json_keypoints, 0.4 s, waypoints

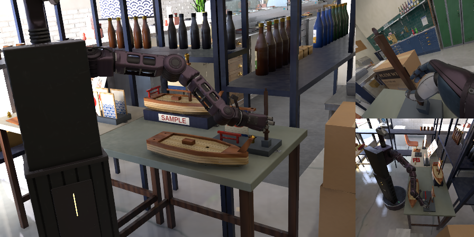R -158 -776 135, 46 -78 -43, -86 -51 0, 26, tips 13 19 105, 20 57 106, 5 58 105, -8 34 55, -18 33 50. Base. Camera -1334 80 629, 88 -36 -30, -40 -91 -8
{"arm": {"points": [-213.6, -683.1, 186.1, -138.1, -764.3, 134.7, -177.8, -788.0, 134.6], "thumb": [12.9, 18.9, 104.5], "index": [19.7, 57.5, 105.5], "middle": [5.1, 58.0, 105.2], "ring": [-8.3, 34.0, 55.3], "little": [-18.1, 33.1, 50.2]}, "base": [0.0, 0.0, 0.000]}

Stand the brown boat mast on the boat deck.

{"arm": {"points": [-212.3, -684.6, 183.7, -143.3, -770.2, 133.0, -170.3, -786.2, 133.1], "thumb": [13.0, 26.1, 104.6], "index": [19.7, 47.9, 105.6], "middle": [5.1, 50.0, 105.3], "ring": [-8.4, 34.1, 55.1], "little": [-17.9, 33.1, 50.3]}, "base": [0.0, 0.1, 0.000]}
